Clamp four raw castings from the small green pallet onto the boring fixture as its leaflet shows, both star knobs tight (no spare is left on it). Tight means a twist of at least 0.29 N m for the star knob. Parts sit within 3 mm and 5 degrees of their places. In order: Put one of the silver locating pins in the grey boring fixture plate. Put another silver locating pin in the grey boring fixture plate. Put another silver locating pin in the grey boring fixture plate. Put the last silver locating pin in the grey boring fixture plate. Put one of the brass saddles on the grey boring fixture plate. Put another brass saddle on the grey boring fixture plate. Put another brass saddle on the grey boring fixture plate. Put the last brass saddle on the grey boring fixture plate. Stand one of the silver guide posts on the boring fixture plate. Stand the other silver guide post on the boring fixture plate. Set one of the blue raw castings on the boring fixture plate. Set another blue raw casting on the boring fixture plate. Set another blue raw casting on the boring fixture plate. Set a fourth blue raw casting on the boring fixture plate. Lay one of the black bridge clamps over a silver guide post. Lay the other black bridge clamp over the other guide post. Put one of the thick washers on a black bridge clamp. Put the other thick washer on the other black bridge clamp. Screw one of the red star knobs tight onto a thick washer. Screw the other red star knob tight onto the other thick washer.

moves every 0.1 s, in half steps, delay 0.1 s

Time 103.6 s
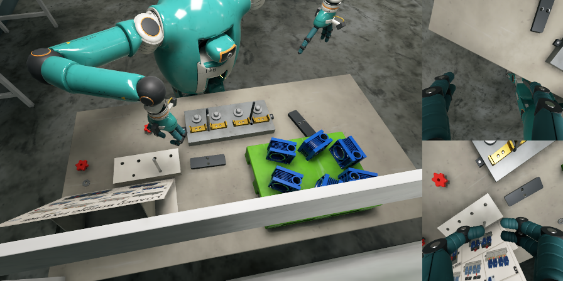C560 R457659343500600500594500465023t500479629i512520631m488520631e387599367 L607649457501600500417501444126t500575645i512426647m488426647e605589531

R444534446
R464534464
R480522482
hold
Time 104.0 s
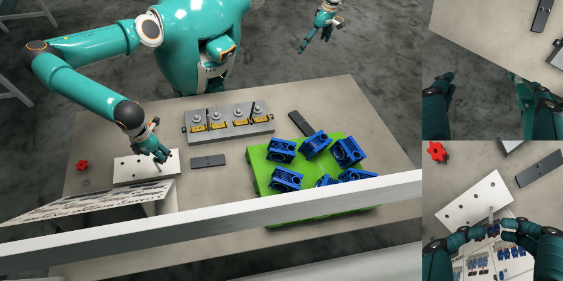C560 R445666331500600500594500465023t500479629i512520631m488520631e384598371 L607649457501600500417501444126t500575645i512426647m488426647e605589531

hold
hold
hold
R502518499
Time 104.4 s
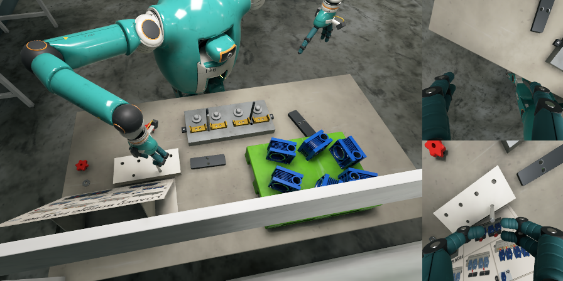C560 R445667330500600500594500465023t500479629i512520631m488520631e384598371 L607649457501600500417501444126t500575645i512426647m488426647e605589531

R502536499
R500544500
R500536500
R501522502
